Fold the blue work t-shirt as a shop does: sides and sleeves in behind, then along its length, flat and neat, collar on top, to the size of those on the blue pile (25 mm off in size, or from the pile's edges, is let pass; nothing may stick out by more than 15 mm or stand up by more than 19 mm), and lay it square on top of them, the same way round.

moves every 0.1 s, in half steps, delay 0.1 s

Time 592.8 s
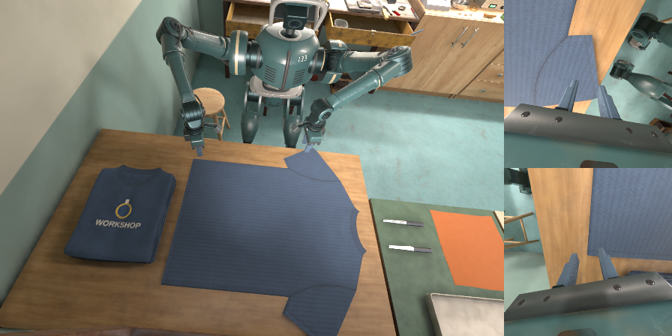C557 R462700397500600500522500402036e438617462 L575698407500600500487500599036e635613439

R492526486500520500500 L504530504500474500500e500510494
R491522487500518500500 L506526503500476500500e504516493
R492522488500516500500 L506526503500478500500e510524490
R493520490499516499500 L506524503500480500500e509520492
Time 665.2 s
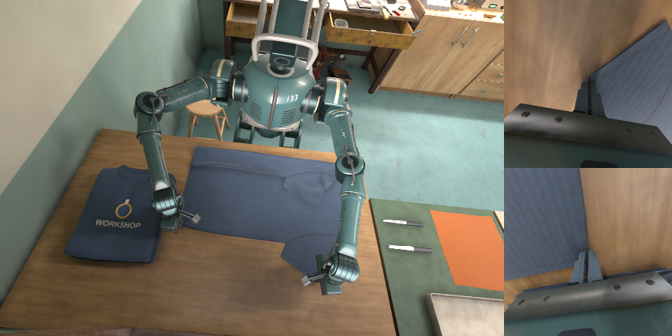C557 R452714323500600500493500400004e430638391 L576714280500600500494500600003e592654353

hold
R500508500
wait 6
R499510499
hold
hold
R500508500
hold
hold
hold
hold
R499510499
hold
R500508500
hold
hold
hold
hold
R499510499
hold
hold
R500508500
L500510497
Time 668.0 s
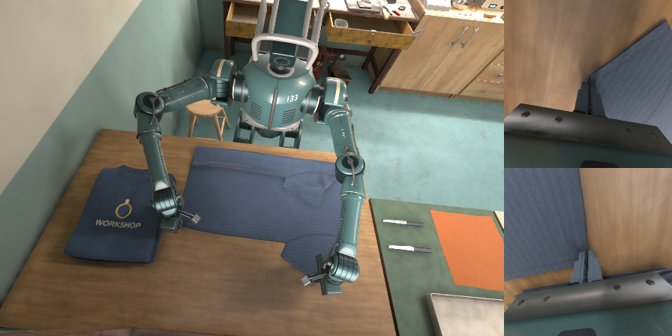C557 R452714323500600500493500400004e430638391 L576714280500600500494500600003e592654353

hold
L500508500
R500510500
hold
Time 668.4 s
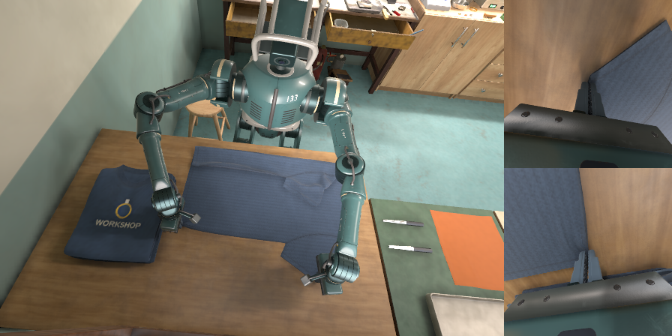C557 R452714323500600500493500400004e430638391 L576714280500600500494500600003e592654353

hold
hold
R499508499
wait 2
R500502500 L500496500499500499500
R500496500499500501500 L500484500499502499500
R500492500 L501470501
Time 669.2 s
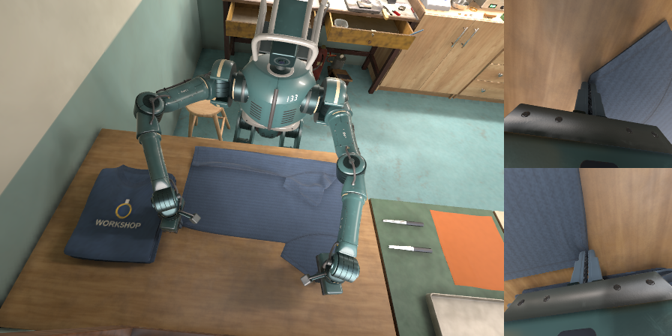C557 R452714323500600500493500400004e430638391 L576714280500600500494500600003e594653353

R500486503497500500500 L501458504499502499500
R500482503 L501454507
R500480503 L501452510497502500500
R500482506499500499500 L501448513
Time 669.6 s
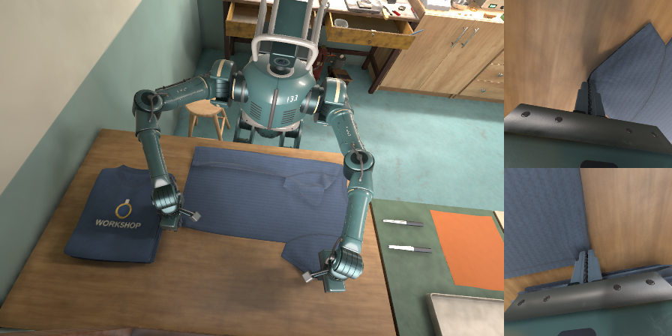C557 R452712323500600499493499400004e429637393 L576706281501600499496501600003e597647353

R500480508497500500500 L501446518499502501500
R501478510 L501444524499504501500
R502478511499500501500 L503442527497504500500
R501480513497500500500 L502442531
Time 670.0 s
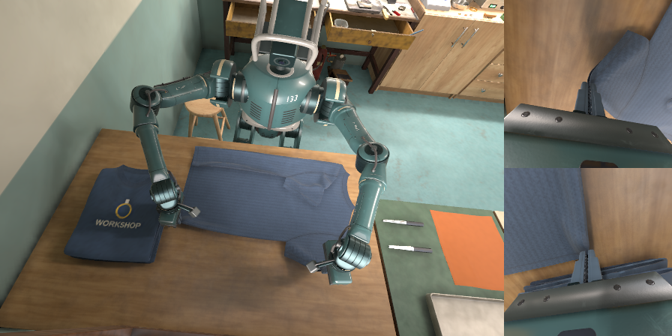C557 R452707325500600497493497400004e427634395 L576694285500600497498503600003e606639355

R500480514 L502446537499502499500
R501480516497500500500 L503446541497504500500
R501480516 L503448544
R501482518 L504450548499502501500
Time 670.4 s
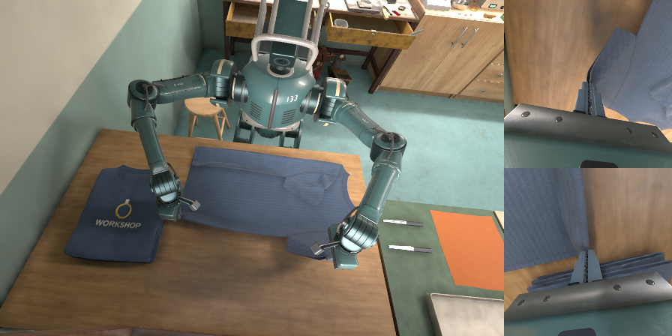C557 R452703328500600496493496400004e425632399 L577683291501600495500505600003e615632360

R501484518497500500500 L504456551497504500500
R502486520 L504460554
R501486521497500500500 L505462555500502500500e536476529
R501488521 L505468555500502500500e534478531
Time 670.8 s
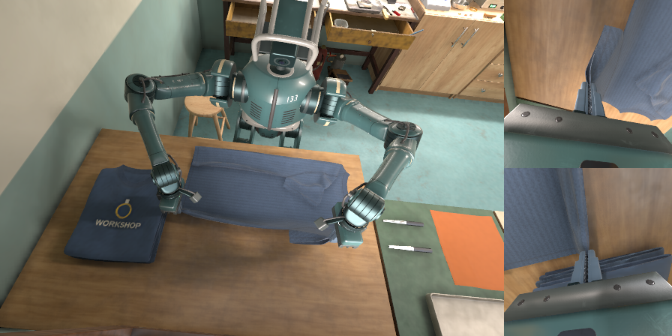C557 R452699332499600493493493400004e422630403 L577673302500600493502507600003e624626365

R502490523 L504474557497504500500e536484529
R501492521499500501500 L504480554e533488527
R499496520497500500500 L504482554500502500500
R501496518 L504486551499502499500
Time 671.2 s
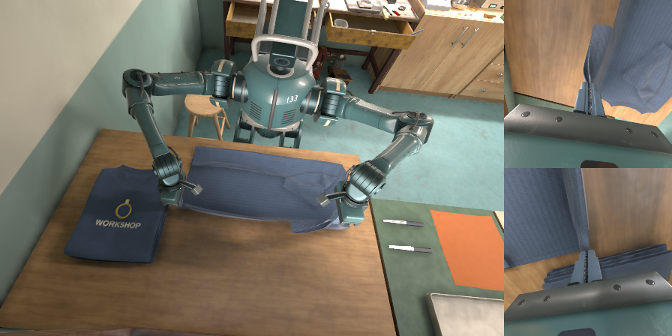C557 R453697337499600492493492401004e419629407 L578666316500600491504509600003e632622372

R502496517 L503490547
R502498517499500501500 L504492543500502500500
R501500516 L504494540500502500500
R500500511e495494513 L502498534
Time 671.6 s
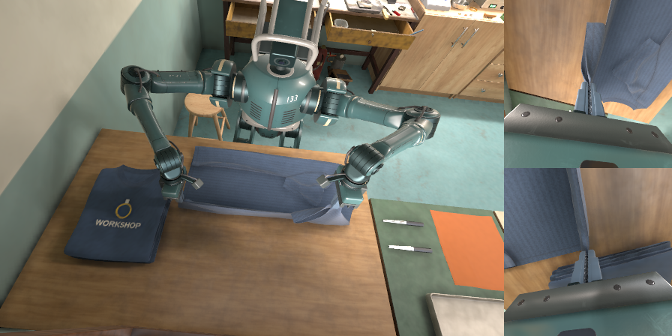C557 R453696341499600491493491401004e417628411 L579663326500600490506510599003e638621376

R501500510499500499500e497494511 L501500527500502500500
R500498506 L501500516
hold
R500500500 L500500500
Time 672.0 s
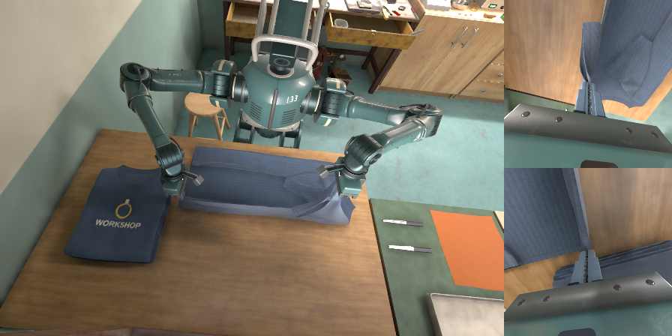C557 R453696343500599490493490401004e416628413 L580663332500599490507510599003e641622379

hold
hold
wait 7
R501500499 L501500499
R506500497 L506500497 B499498500
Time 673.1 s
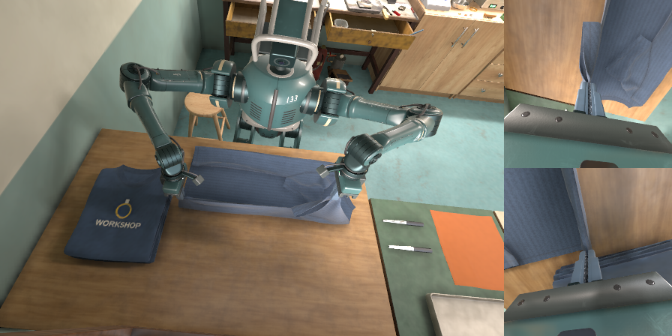C557 R453696343500599490493490401004e416628413 L580663332500599490507510599003e641622379

R509500495 L509500495 B498495500
R512500492 L512500492 B497492501
R514500492 L515500489 B497491501
R519500491 L520500487 B496489501
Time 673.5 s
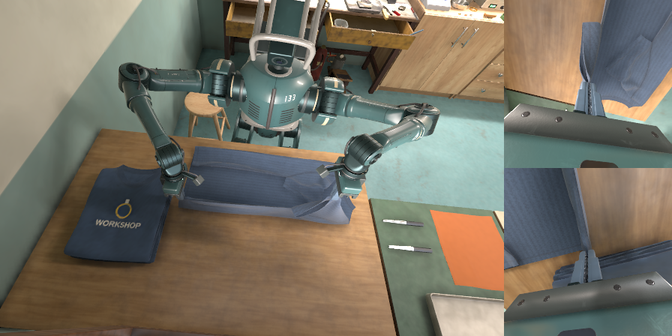C557 R453696343500599490493490401004e416627412 L580663332500599490507510599003e639622380

R522500488 L522500485 B495488501
R523500487500502500500 L522498485 B495486501
R523500487 L525498485 B495486501
R525500485 L525500485 B494486501
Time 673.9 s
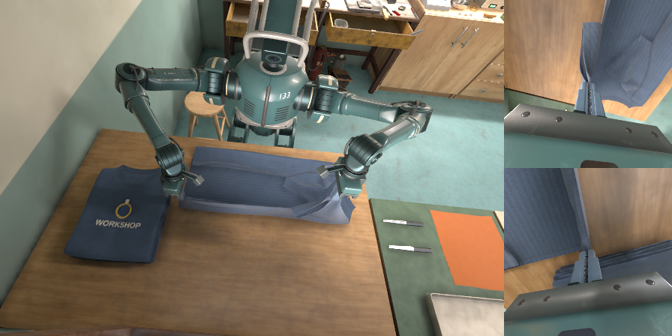C557 R453696343499599490493490401004e414627411 L580663332500599490507510599003e636624384

R524500488 L522500485 B494486501
R524500488 L522500485e505498506 B495487501
R520500487 L520500487499502499500 B496488501
R517500489 L519500488 B496489501
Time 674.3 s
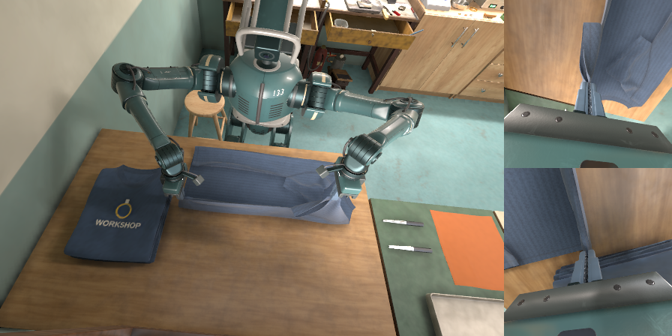C557 R453696343499599490493490401004e412626409 L579663332500599490506510599003e632624388

R514500492 L517500489 B496491501
R511500495 L512500492 B497493501
R510500496 L509500495 B498495500
R504500496
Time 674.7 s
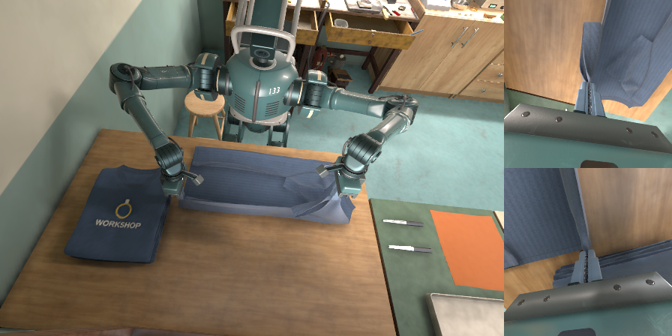C557 R453696343499599490493490401004e411626409 L579663332500599490507510599003e629625391

R501500499 L501500499
R501500499 B500499500
R503500497 L503500497
R503500497 L503498497 B499497501
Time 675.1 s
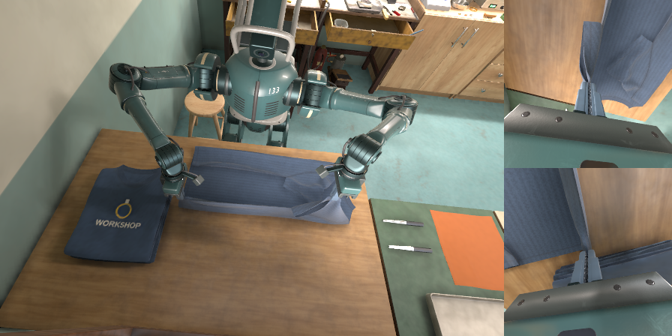C557 R453696343499599490493490401004e410626408 L579663332500599490507510599003e629625391

R506500497 L507500496 B498496501
R509500497 L507500496 B498495500
R510500496 L509500495 B498495500
R510500493 L510500493 B498494501
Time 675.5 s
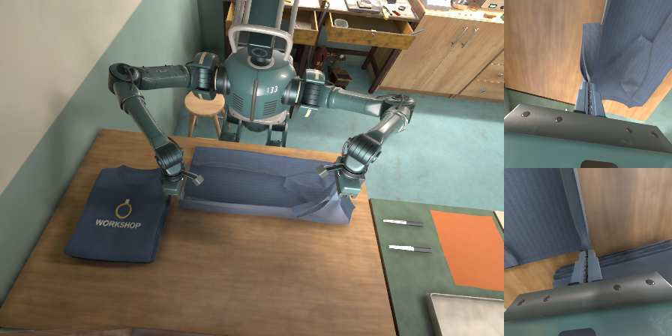C557 R453696343499599490493490401004e410626408 L579663332500599489507510599003e627625392

R510500493 L512500492 B498494501
R513500493 L512498492 B497493500
R514500492500502500500 L513500491 B497492500
R514498492 L514500492 B497491501
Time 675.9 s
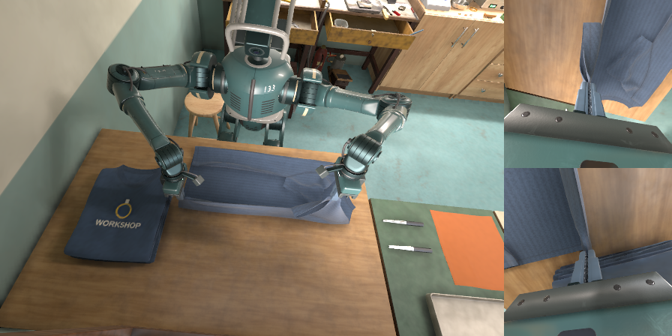C557 R453696343499599490494490401004e409626407 L579663332500599490507510599003e625626394

R514500492 L516500491 B497491501
R516500491 L515500489 B496491501
R516500491 L515500489500502500500 B496491501
R517500492 L517500489 B496490501
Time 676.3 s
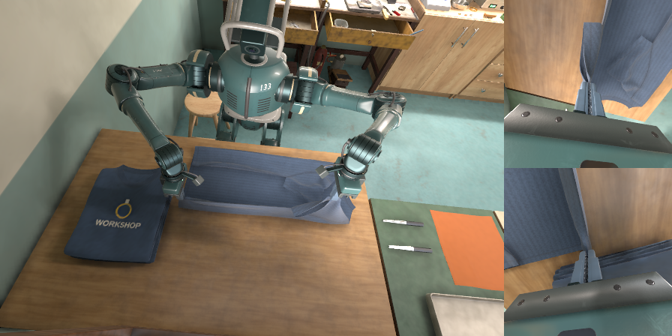C557 R453696343499599490493490401004e409626407 L579663332500599490506510599003e622626396

R517500492 L517500489 B496490501
R516500491 L516500488 B496490501
R517500489 L517500489 B496490500
R517500489e519494491 L517500489 B497490500
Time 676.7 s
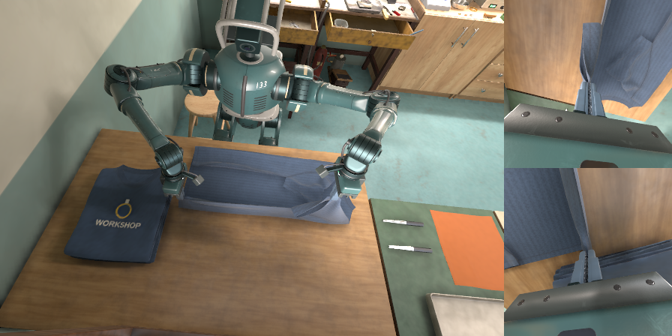C557 R453696343499599490493490401004e408626406 L579663332500599490507510599003e618627399

R516500491 L516498491 B497491501
R516500491 L516500488 B496491501
R517500492 L516500488 B496491501
R514500492 L513500491 B497491501
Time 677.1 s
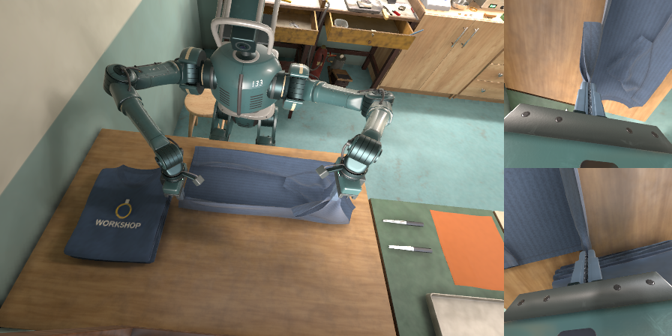C557 R453696343499599490493490401004e408625406 L579663332500599490507510599003e615627401

R514500492 L514500492 B497491501
R514500492500502500500 L514500492 B497491500
R513500493 L513498493 B497492500
R510500493 L512500492500502500500 B497493501
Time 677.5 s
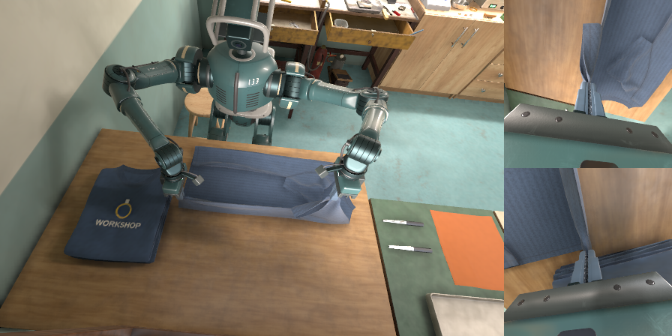C557 R453696343499599490493490401004e407625406 L579663332500599490506510599003e611628403

R510500493 L512502492 B497494501
R511500495 L509500495 B498495500
R509500495 L506500495 B498496500
R507500496 L506500495 B499496500
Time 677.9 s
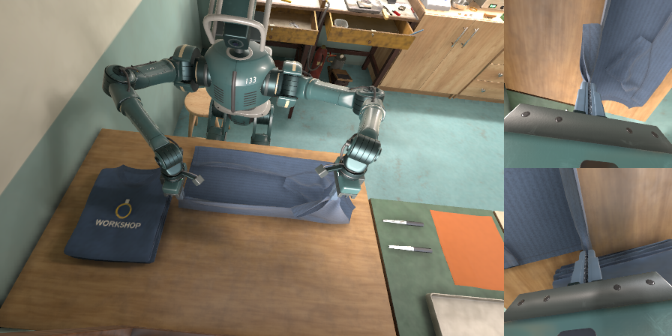C557 R453696343499599490493490401004e407626406 L579663332500599490507510599003e608628404

L507500496 B499497501
R503500497 B499498501
L501500499 B499498500
L501500499
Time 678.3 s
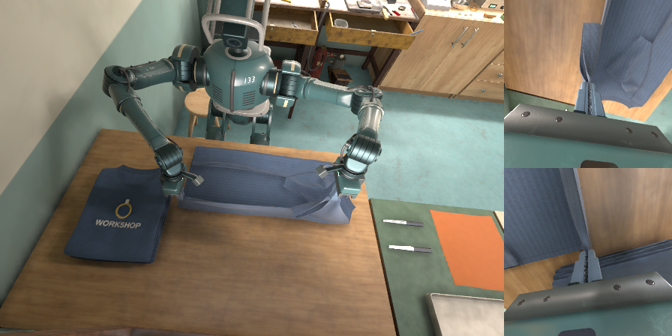C557 R453696343499599490493490401004e407626406 L579663332500599490507510599003e607628404

hold
hold
hold
hold
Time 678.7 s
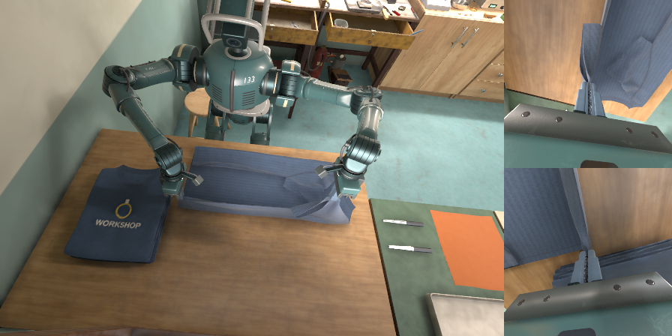C557 R453696343499599490493490401004e407626406 L579663332500599490507510599003e606628404

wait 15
R500500503 L501500510
R501500507497500500500 L502500523499502501500
R501500510494502500500 L503500530
R501500513494500500500 L502502534499500501500
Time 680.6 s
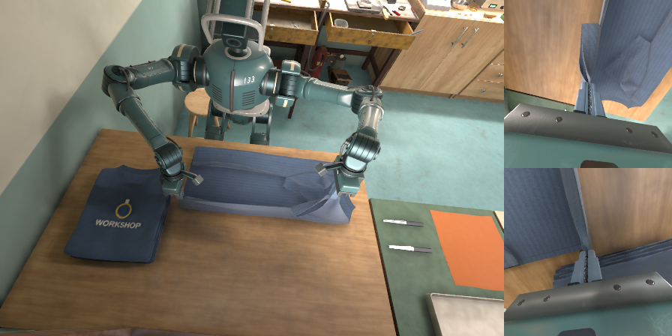C557 R453696343499599490493490401004e406626406 L579663334500599490507510599003e608629406

R501502513494500500500 L503504538499502501500
R501502513494500500500 L504506543497502500500
R502504514494500500500 L504510545497502500500
R501504516494500500500 L504512548497502500500
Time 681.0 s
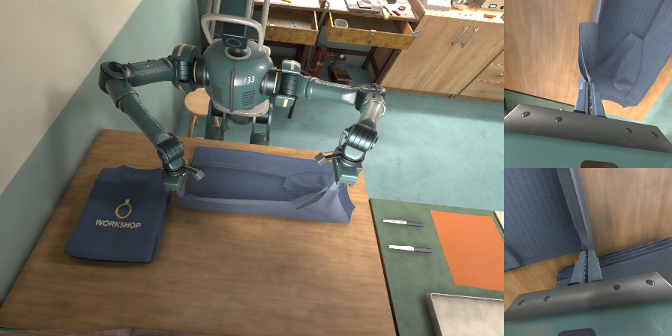C557 R453696346499599484493484401003e403624408 L580664343499599487509513599003e614632412

R501506516493500501500 L505516550497502500500
R502506517493500501500 L505520553497502500500
R502508517493500501500 L505524553497502500500
R501508516493500501500 L504528551497502500500
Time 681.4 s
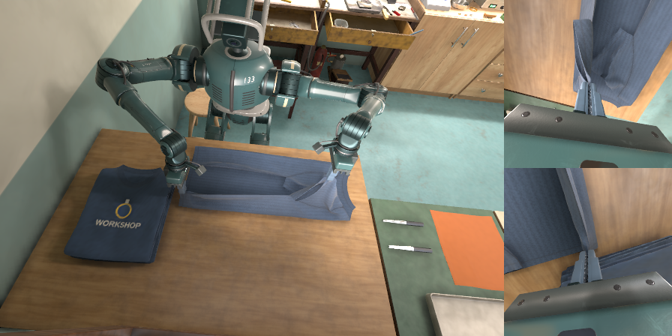C557 R453697349499598480493480402003e401623410 L581667352499599485510515598003e621637421

R501510516493500501500 L504532551497502500500
R501512516493500501500 L504534548497502500500
R501512516492500500500 L504538545497504500500
R502512514492500500500 L504542543497504500500
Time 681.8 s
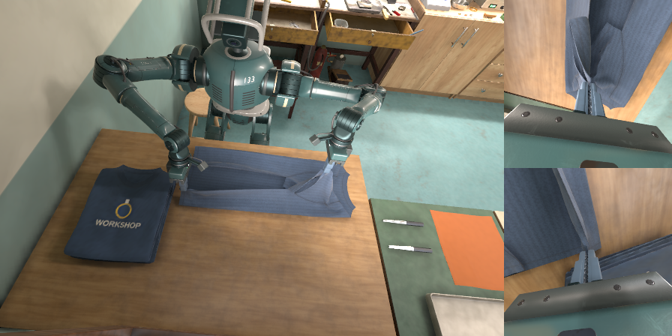C557 R454700353498597474493474404003e399622412 L582674365499598482512518598003e626645430

R502514511492500500500 L504544540497502500500
R501514513493500501500 L504546537497502500500
R501514513493500501500e501492504 L503546533497502500500
R501514510493500501500 L503548530497502500500
